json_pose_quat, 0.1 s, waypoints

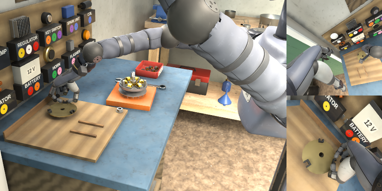R 740 -12 27, 0 0 -100, 99 17 0, 10, tips 18 29 107, 18 63 107, 6 45 63, -10 42 56, -22 41 51. L 580 119 443, 0 0 -100, -100 -9 0, 96, tips 15 12 123, 21 -106 124, 4 -106 125, -13 -107 122, -28 -104 102. Base. Camera 331 877 570, 12 -88 -46, -98 -17 6
{"right": {"position": [0.740, -0.012, 0.027], "rotation": [0.000, -0.644, -0.765, 0.001], "gripper": 0.010, "thumb": [0.018, 0.029, 0.107], "index": [0.018, 0.063, 0.107], "middle": [0.006, 0.045, 0.063], "ring": [-0.010, 0.042, 0.056], "little": [-0.022, 0.041, 0.051]}, "left": {"position": [0.580, 0.119, 0.443], "rotation": [0.001, 0.738, -0.675, 0.000], "gripper": 0.096, "thumb": [0.015, 0.012, 0.123], "index": [0.021, -0.106, 0.124], "middle": [0.004, -0.106, 0.125], "ring": [-0.013, -0.107, 0.122], "little": [-0.028, -0.104, 0.102]}, "base": [0.000, 0.000, 0.000]}

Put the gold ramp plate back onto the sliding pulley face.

{"right": {"position": [0.740, -0.011, 0.038], "gripper": 0.025, "thumb": [0.017, 0.020, 0.106], "index": [0.016, 0.074, 0.108], "middle": [0.006, 0.045, 0.070], "ring": [-0.010, 0.041, 0.062], "little": [-0.021, 0.039, 0.056]}, "left": {"position": [0.579, 0.120, 0.443], "rotation": [0.001, 0.733, -0.681, 0.000]}}
